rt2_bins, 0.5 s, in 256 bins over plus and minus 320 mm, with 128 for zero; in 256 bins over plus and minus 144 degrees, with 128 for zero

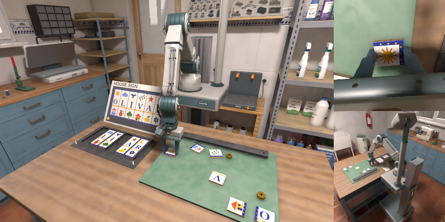R 570 114 22, 0 0 -100, 9 -100 0, 49. Base. Camera 1148 423 531, -79 -44 -43, -47 88 -3

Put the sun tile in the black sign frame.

0 129 125 141 128 128 127 165 128 128 128
